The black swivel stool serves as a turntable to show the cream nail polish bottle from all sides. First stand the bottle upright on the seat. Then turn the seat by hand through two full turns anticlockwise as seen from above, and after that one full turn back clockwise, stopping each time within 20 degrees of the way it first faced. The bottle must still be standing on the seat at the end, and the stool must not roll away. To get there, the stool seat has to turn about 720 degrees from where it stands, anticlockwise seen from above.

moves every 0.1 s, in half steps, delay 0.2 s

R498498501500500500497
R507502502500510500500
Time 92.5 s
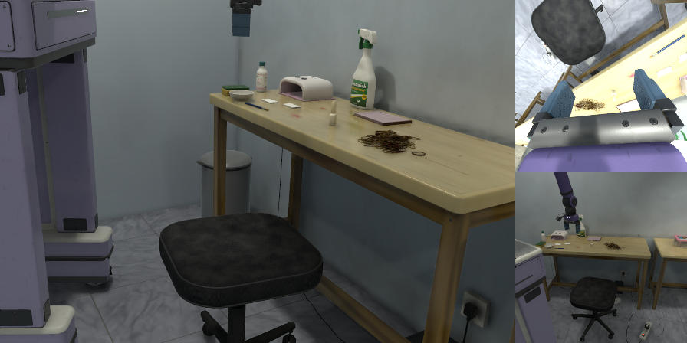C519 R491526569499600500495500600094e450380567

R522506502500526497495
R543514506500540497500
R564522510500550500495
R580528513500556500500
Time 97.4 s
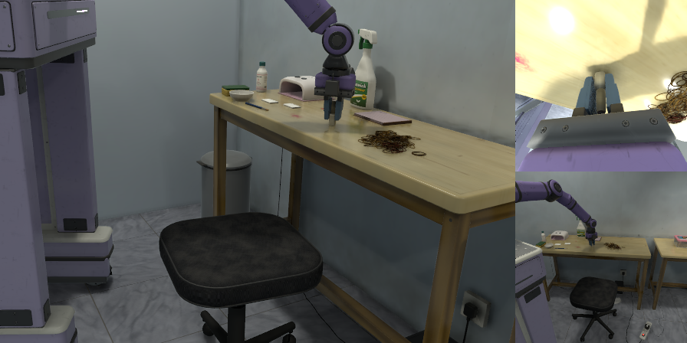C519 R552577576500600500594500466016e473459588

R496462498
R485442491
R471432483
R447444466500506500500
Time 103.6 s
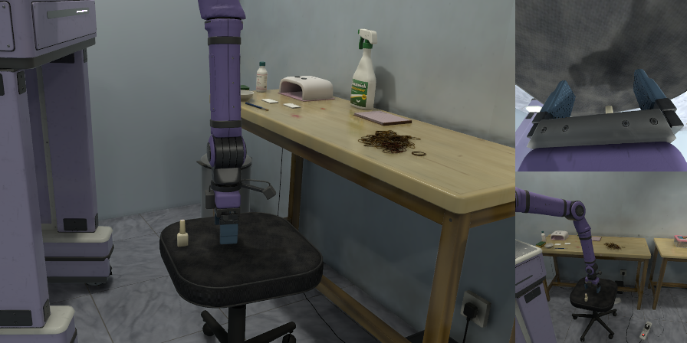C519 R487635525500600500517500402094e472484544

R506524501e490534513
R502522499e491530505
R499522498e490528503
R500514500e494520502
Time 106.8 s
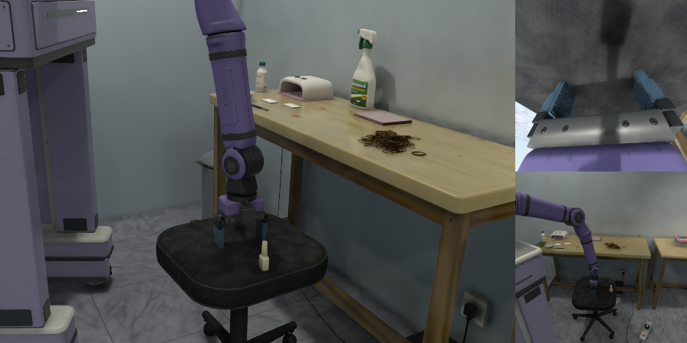C519 R494642526499600500591501542094e468492539

R490526503499446498500
R490526503499446498500
R490526503499446498500
R490526503499446498500
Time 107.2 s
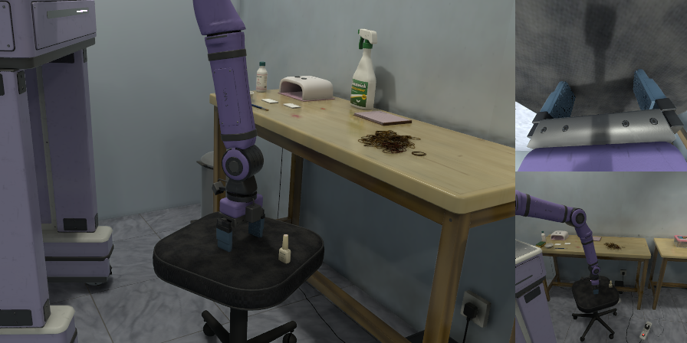C519 R494642526499600500564500577094e468492536

R490526503499446498500
R490526503499446498500
R487526503499446498500
R487526503499446498500
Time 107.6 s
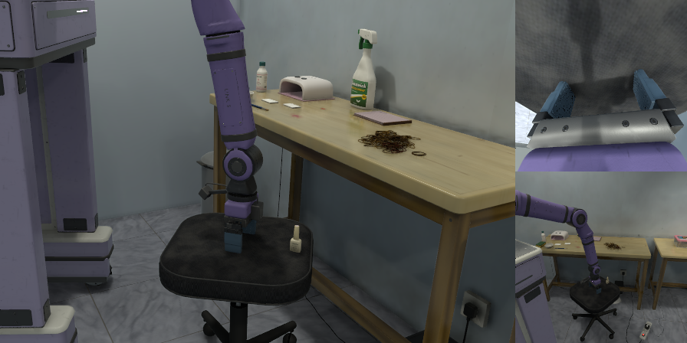C519 R495642526499600500526500597094e467491533

R487526503499446498500
R490526503499446498500
R488526502499446498500
R488526502499446498500
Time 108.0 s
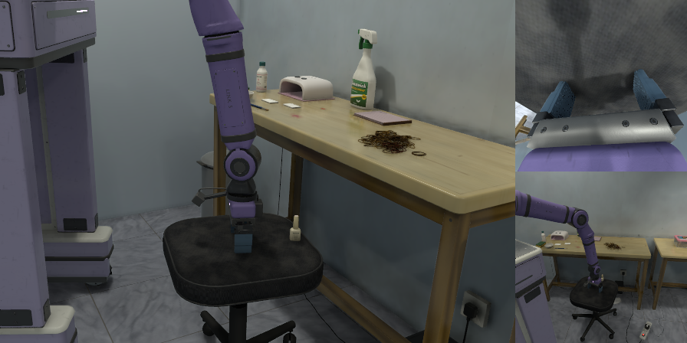C519 R494642526499600500483499599094e467491531

R488526502499446498500
R488526502499446498500
R488526502499446498500
R488526502499446498500
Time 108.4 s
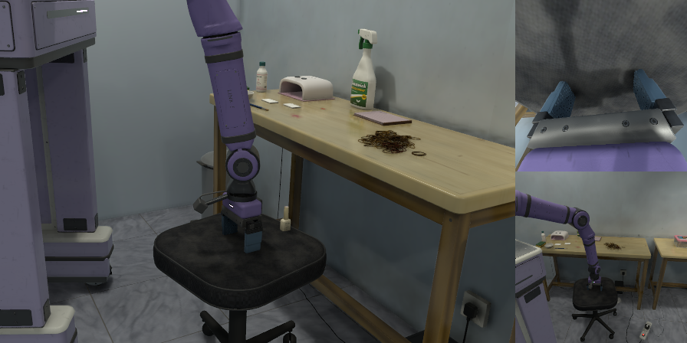C519 R494642526499600500448499585094e466492528

R488526502499446498500
R490526500499446498500
R490526500499446498500
R490526500499446498500
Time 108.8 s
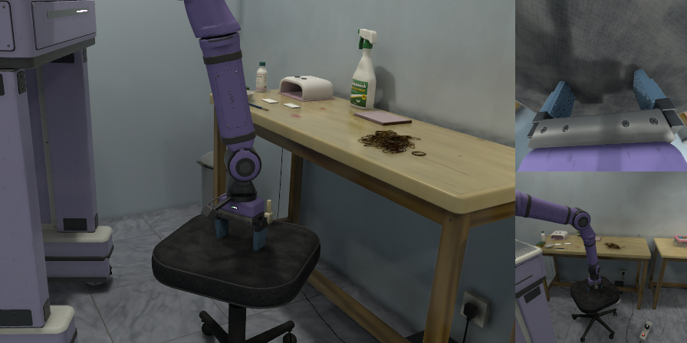C519 R494642526499600500414499550094e465492525

R490526500499446498500
R490526500499446498500
R490526500499446498500
R492526499499446498500
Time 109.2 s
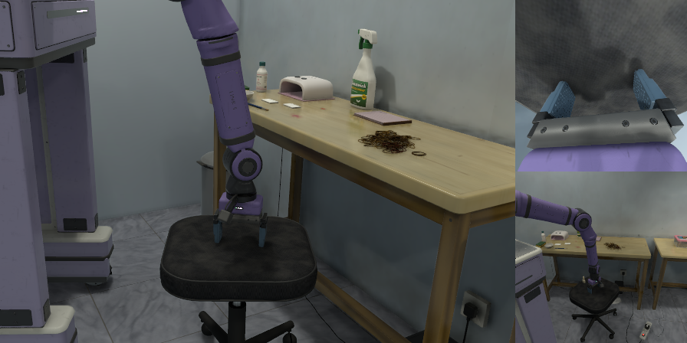C519 R494642526499600500401499515094e463492522

R492526499499446498500
R492526499499446498500
R493526501499446498500
R492526499499446498500
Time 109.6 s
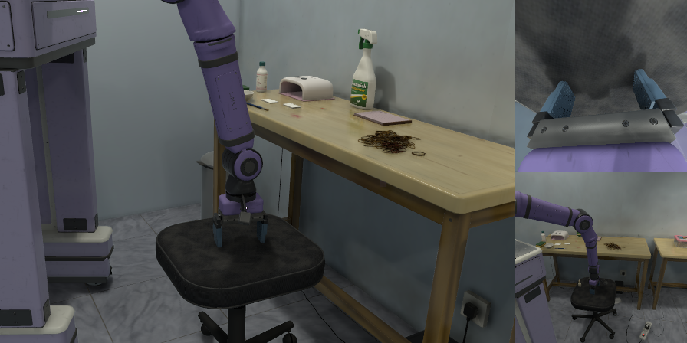C519 R494642526499600501406499467094e462493518

R492526499499446498500
R492526499499446498500
R493526501499446498500
R493526501499446498500
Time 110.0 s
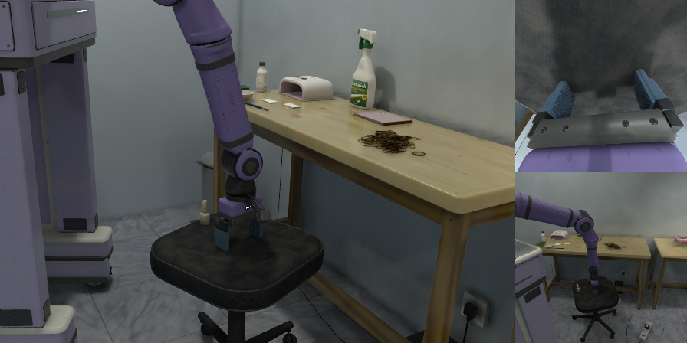C519 R494642526499600501429500430094e460494515

R493528501499446498500
R493528501499446498500
R493528501499446498500
R494528499499448498500
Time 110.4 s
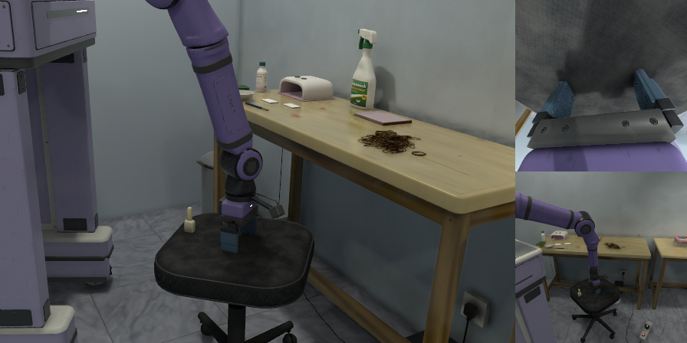C519 R494642526499600501460500408094e458495511

R494528499499452498500
R496528501499460498500
R494528502499472498500
R494528502499484498500
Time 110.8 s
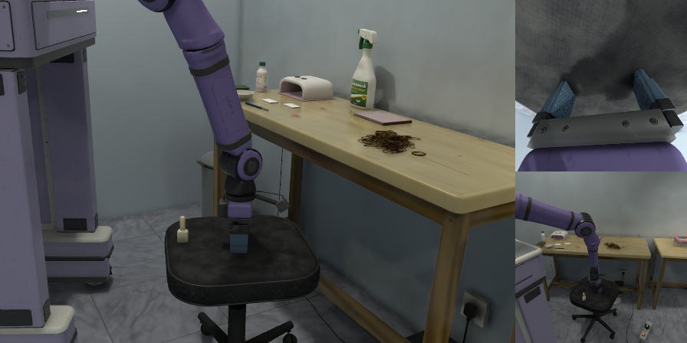C519 R494642526499600501506501400094e456496509

R494528502499492498500
hold
hold
R494516502
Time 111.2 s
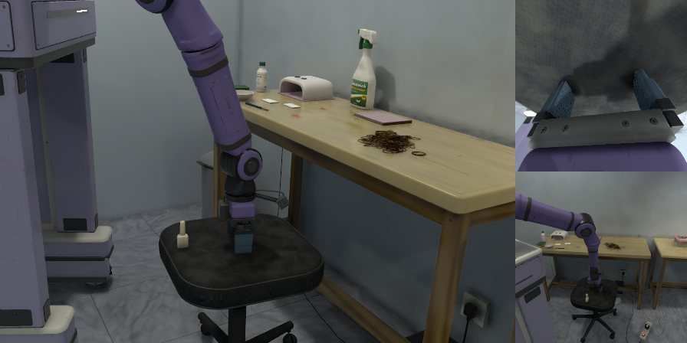C519 R494642526499600501521501402094e456496508

R494506502
R494494502500504500500
R494482502500508500500
R499478498499512498500
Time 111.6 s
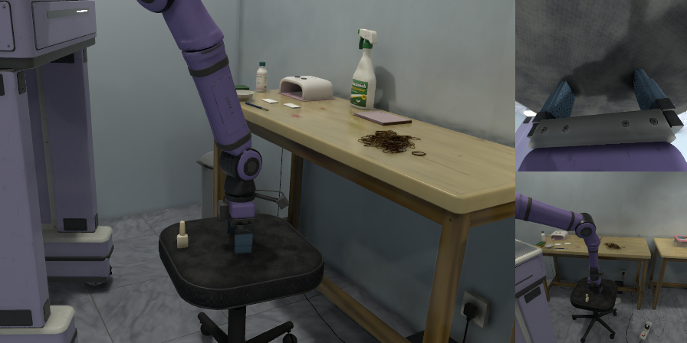C519 R493642526499600501521501402094e456496508

R501484494499516498500
R499492496500524500500
R500494497500534500500
R500496500500560500500
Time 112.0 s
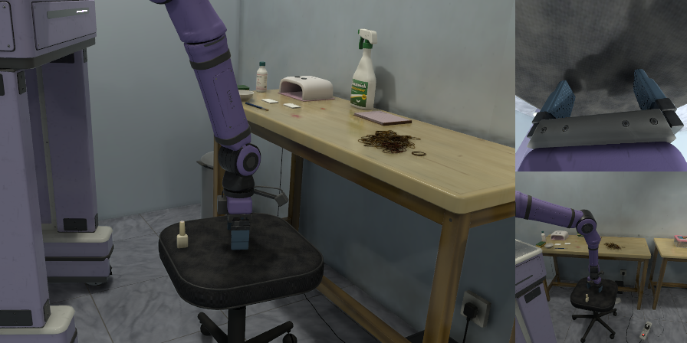C519 R493639525499600500510500400094e458492508

R498498501500586500500
R498498501499600498500
R500496503499604498500
R501496502502606499500
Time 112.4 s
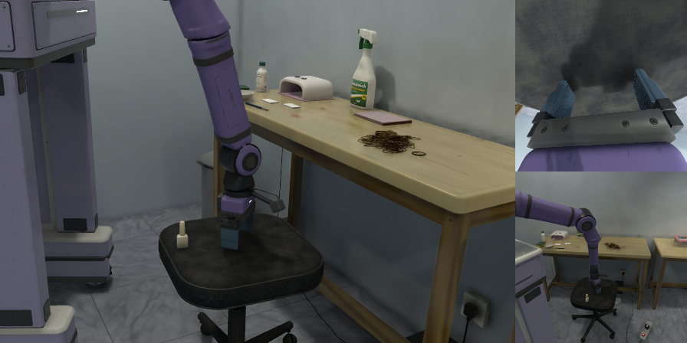C519 R493639525499600501460500409094e459491511

R500498500502604499500
R500498500500604500500
R500496503500604500500
R498496501500606500500
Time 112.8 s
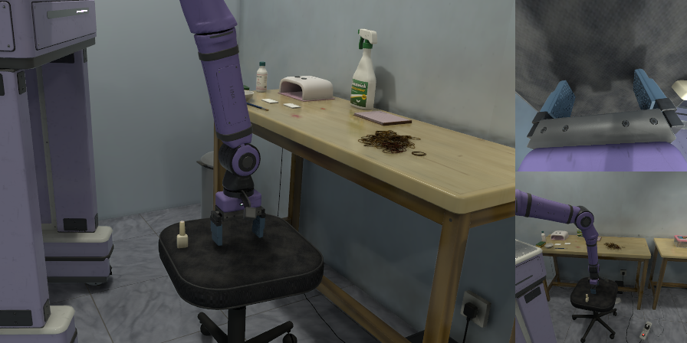C519 R493639525500600501406500465094e463489518

R498498501500604500500
R498498501500604500500
R500498500500604500500
R500498500500606500500
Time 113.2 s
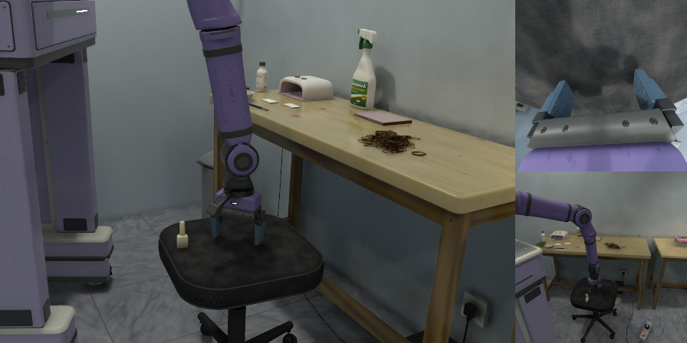C519 R493639525500600500410500543094e466487524

R498498501502606499500
R498498501502604499500
R498498501500604500500
R500498503500604500500
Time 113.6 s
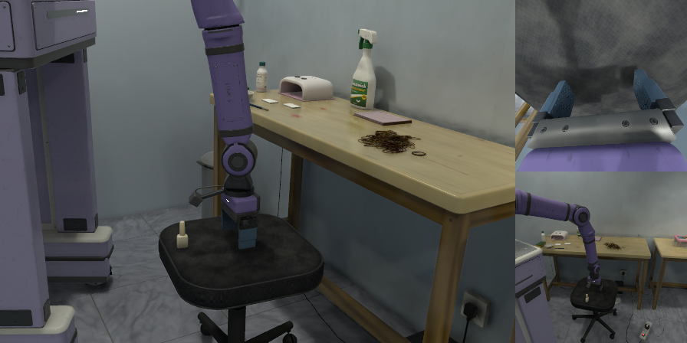C519 R493639525500600500459500591094e467487529

R500498503500602500500
R499498498502604499500
R498496501502604499500
R500496500500606500500
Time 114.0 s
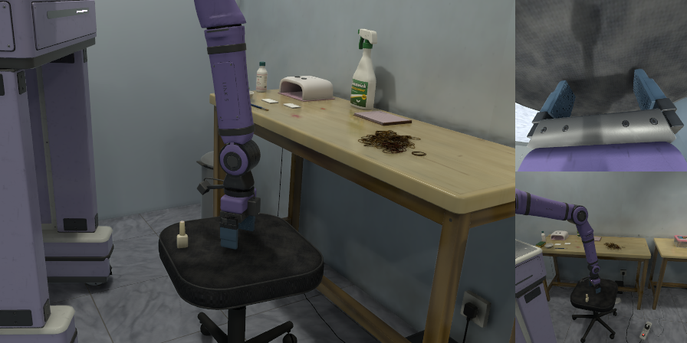C519 R493639525500600500545500589094e469487534

R501498502500604500500
R498498501502604499500
R498498501502604499500
R500498500500604500500
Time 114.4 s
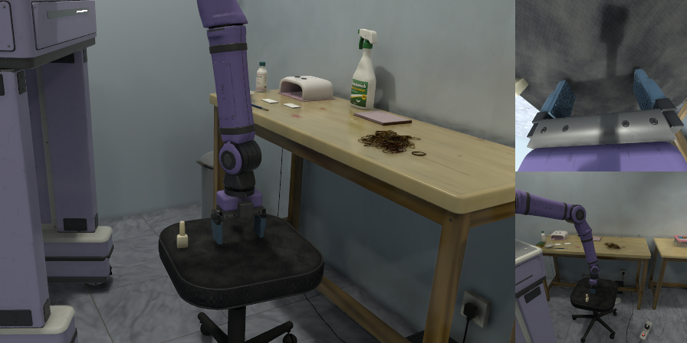C519 R493639525500600500596500529094e470488538

R500498503500606500500
R498498501500604500500
R498498501502604499500
R500498500502602499500
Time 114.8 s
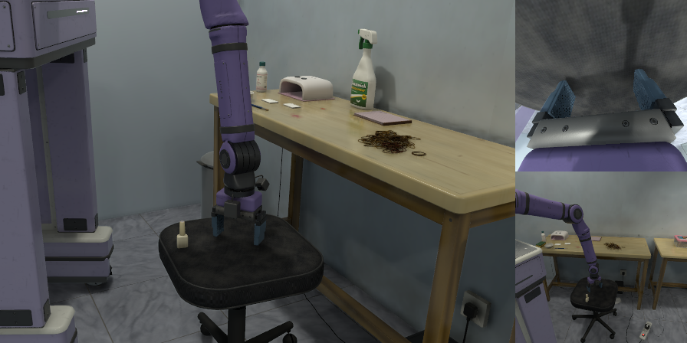C519 R493639525500600500587500452094e470488544

R500496500500596500500
R500496503500572500500
R498500501500544500500
R499506498500528500500
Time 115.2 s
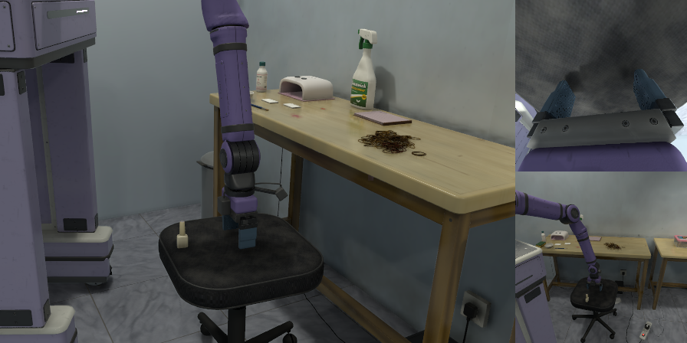C519 R493638525500600500532500405094e471490552

R498514501500520500500
R498518501500514500500
R498518501500508500500
R498520501
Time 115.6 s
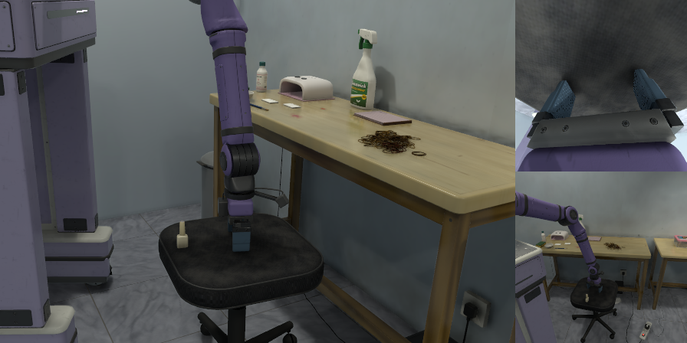C519 R493641525500600500512500401094e470493554

R498524501
R497526503
hold
hold
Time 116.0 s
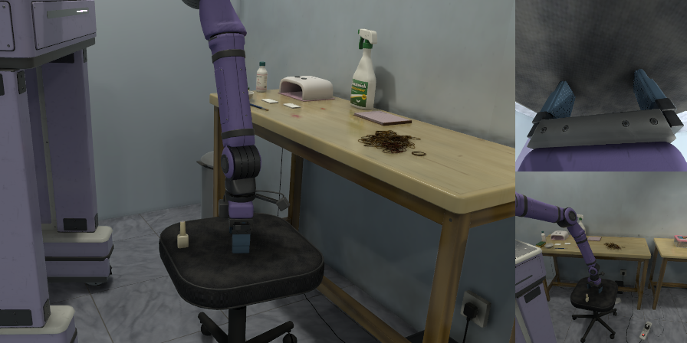C519 R493642525499600500509500400093e469495556

R496526501499498498500
R496526501500494500500
R496526501500484500500
R493526501499474498500
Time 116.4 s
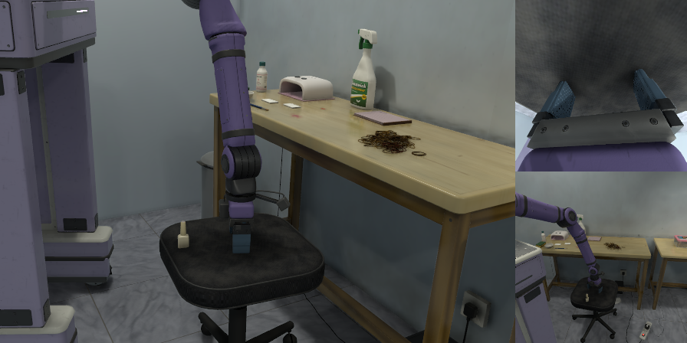C519 R494642525499600500510500401093e469495556

R493526501499462498500
R493526501500452500500
R493526501499446498500
R493526501499446498500
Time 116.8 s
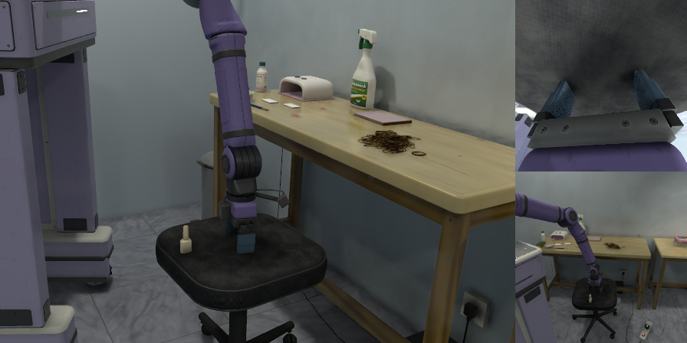C519 R494642525499600500532500405093e469495554

R493526501499446498500
R493526501499446498500
R493526501499446498500
R494526502499446498500
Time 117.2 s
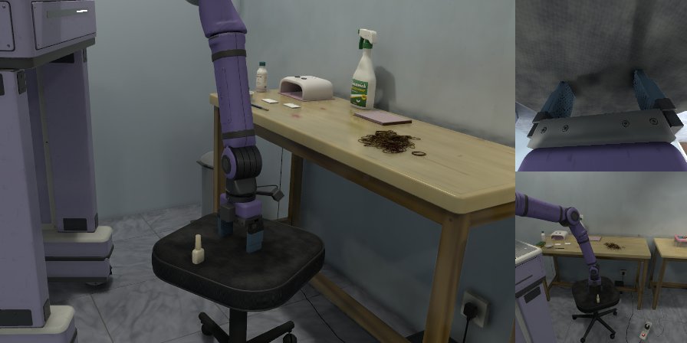C519 R494642525499600500569501427093e469494550

R494526502499446498500
R494526502499446498500
R493526501499446498500
R494526502499446498500
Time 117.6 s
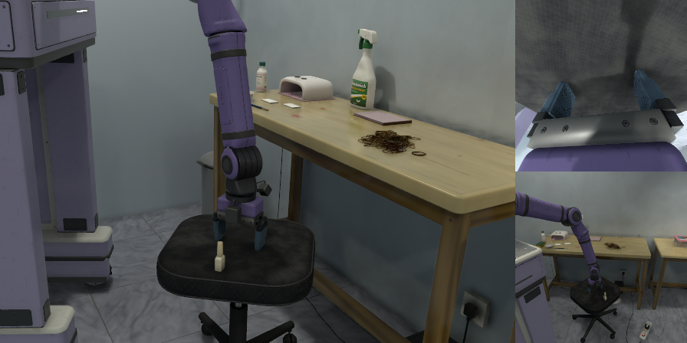C519 R494642525499600500590501457093e469493546

R493526503499446498500
R493526503499446498500
R493526503499446498500
R493526503499448498500
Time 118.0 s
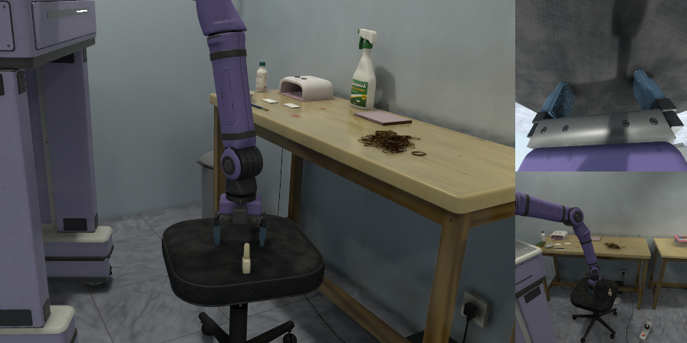C519 R494642525499600500600501504093e469492542

R491526502499448498500
R491526502499446498500
R491526502499446498500
R490526503499446498500
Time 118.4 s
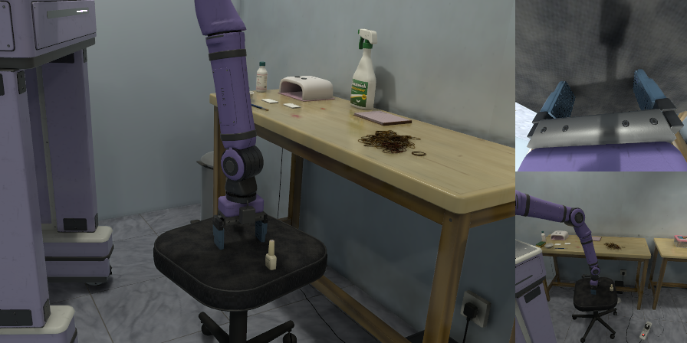C519 R494642525499600500589501545094e468492539

R490526503499446498500
R490526503499446498500
R490526503499446498500
R490526503499448498500
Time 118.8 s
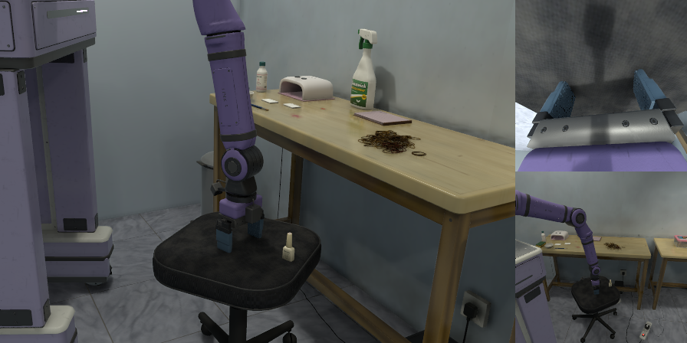C519 R494642525499600500562500578094e468492536

R490526503499446498500
R490526503499446498500
R490526503499446498500
R490526503499446498500
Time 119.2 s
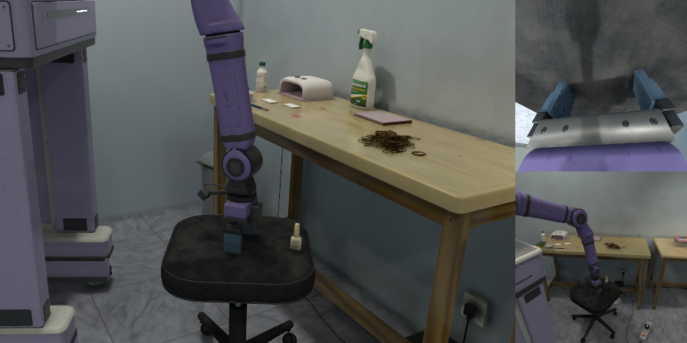C519 R494642525499600500525500597094e467491534

R488526502499446498500
R488526502499446498500
R488526502499446498500
R490526500499446498500
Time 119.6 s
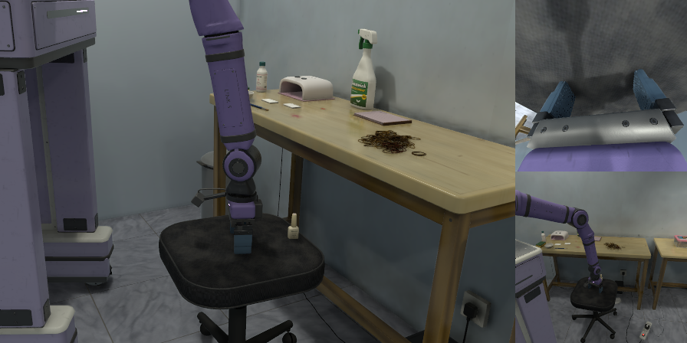C519 R494642525499600500483499598094e467491531

R490526500499446498500
R490526500499446498500
R490526500499448498500
R490526500499448498500
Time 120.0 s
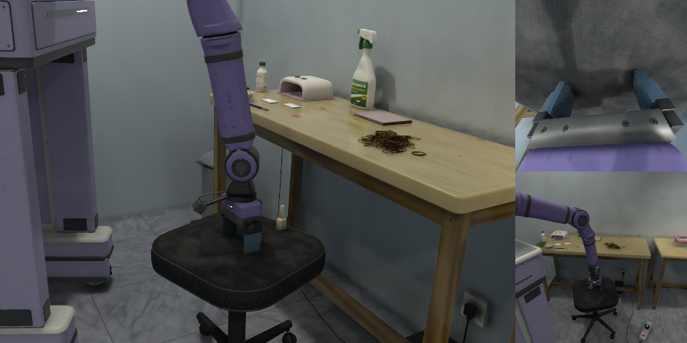C519 R494642525499600500448499585094e466492528

R490526500499446498500
R490526500499446498500
R490526500499446498500
R490526500499446498500
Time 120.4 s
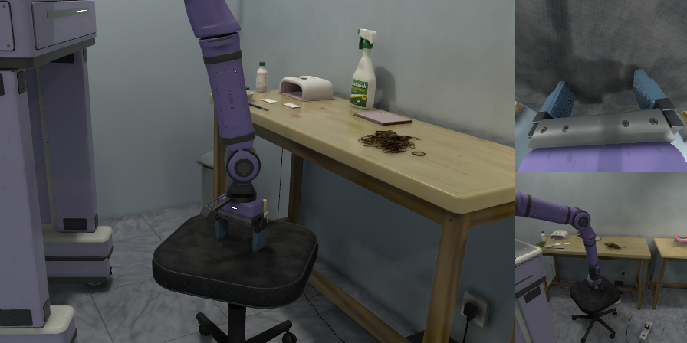C519 R494642525499600500414499552094e465492526

R490526500499446498500
R490526500499446498500
R490526500499446498500
R490526500499446498500
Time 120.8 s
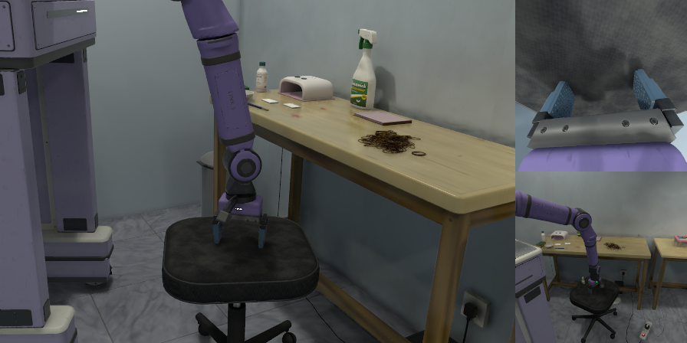C519 R494642525499600500401499517094e464492523

R492526499499446498500
R492526499499448498500
R492526499499446498500
R492526499499446498500
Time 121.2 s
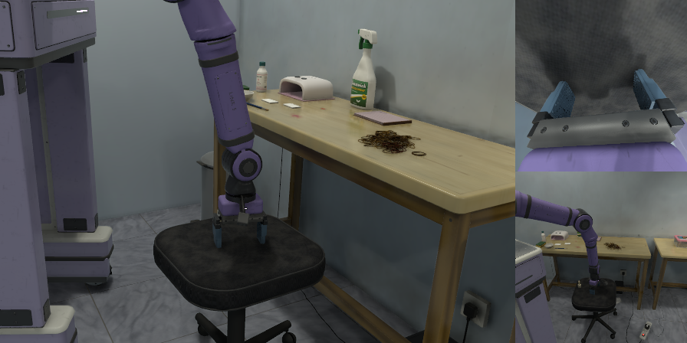C519 R494642525499600501403499475094e462493520

R492526499499446498500
R493526498499446498500
R493526498499446498500
R493526498499448498500
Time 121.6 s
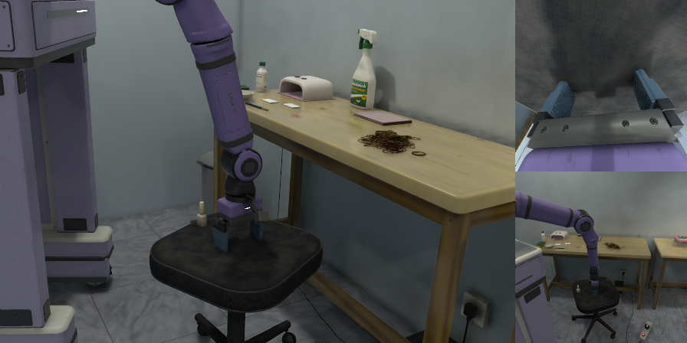C519 R494642525499600501426500433094e461493516

R493526501499448498500
R493526501499446498500
R493526501499446498500
R494526499499446498500
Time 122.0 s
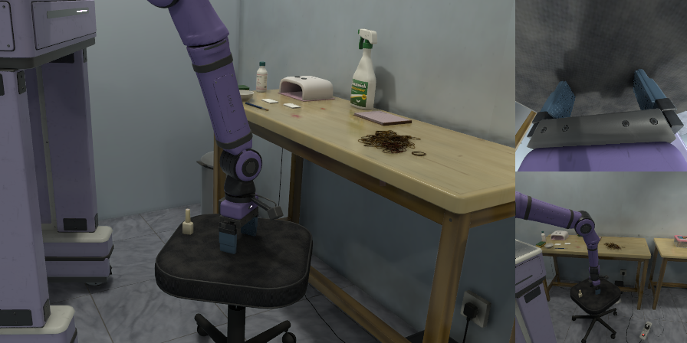C519 R494642525499600501460500408094e459494512

R494526499500448500500
R494526499499452498500
R494526502499462498500
R494526502500472500500
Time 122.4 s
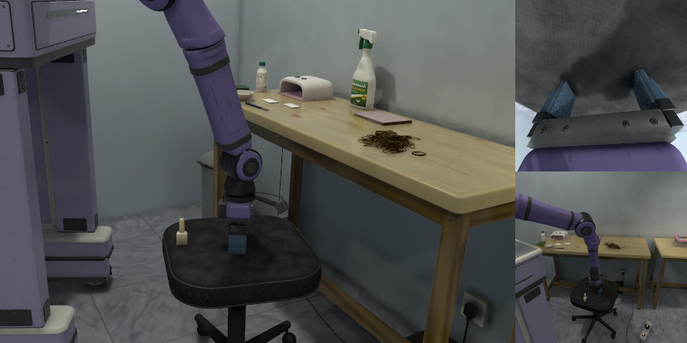C519 R494642525499600501501501400094e457495509

R494526502500482500500
hold
R494526502500498500500
hold
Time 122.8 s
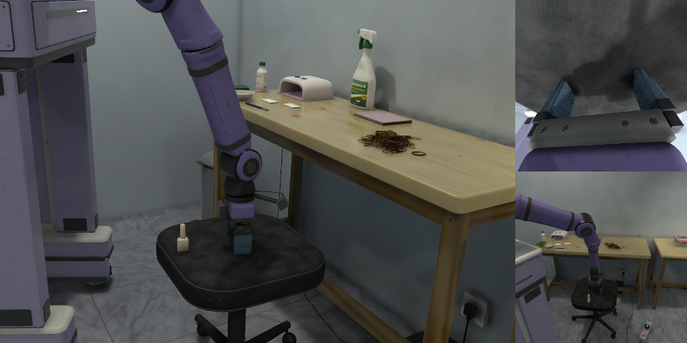C519 R493642525499600501520501402094e456496508

hold
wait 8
R494526502500502500500
R494526502500506500500
R494526502500516500500
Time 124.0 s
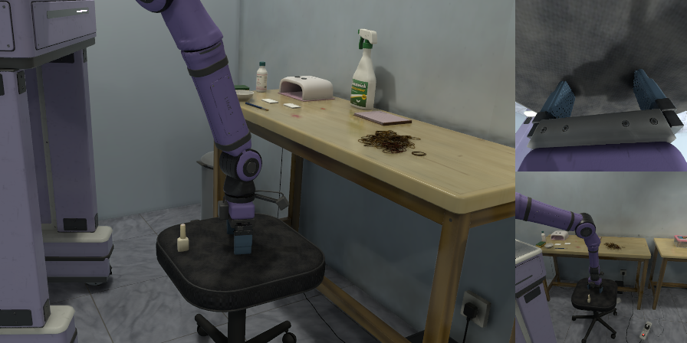C519 R494642525499600501520501402094e456496508

R494526502500526500500
R494526502500538500500
R494526502500546500500
R494526502500552500500
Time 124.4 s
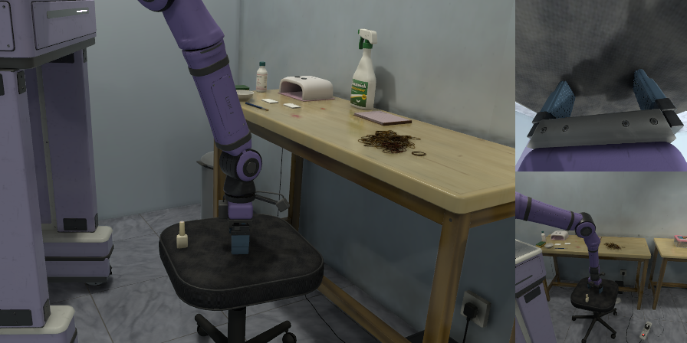C519 R494642525499600501504501400094e456496509

R494526502500554500500
R493526503500554500500
R493526503500554500500
R493526503500554500500
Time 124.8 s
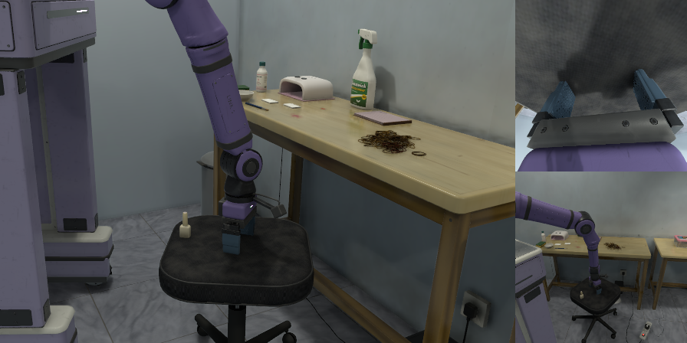C519 R494642525499600501468500405094e458495512

R493526503500552500500
R493526503500552500500
R491526505500554500500
R491526505500554500500
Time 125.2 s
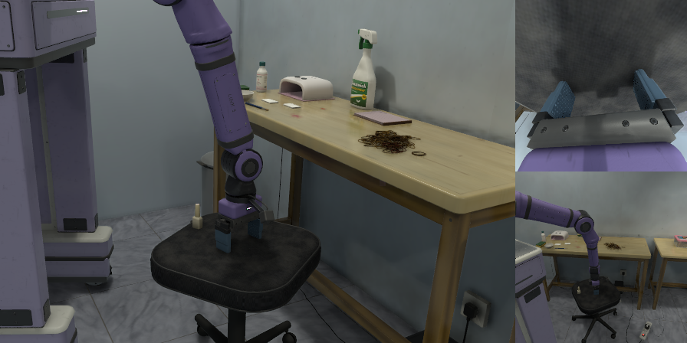C519 R494642525499600501427500431094e460494515

R491526505500552500500
R491526505500552500500
R491526505499552498500
R489526506500554500500
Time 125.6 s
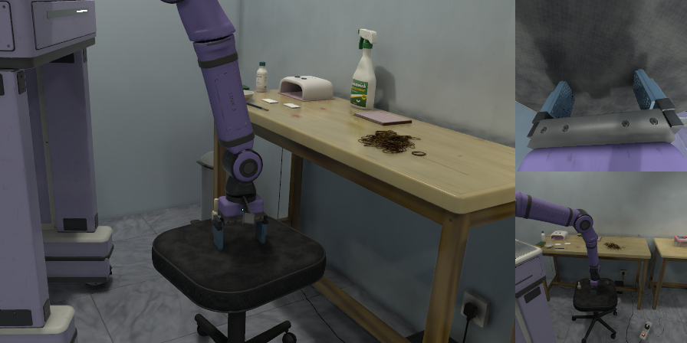C519 R494642524499600501405499469094e462493518

R489526506500554500500
R491526505499552498500
R491526505500554500500
R491526505500554500500
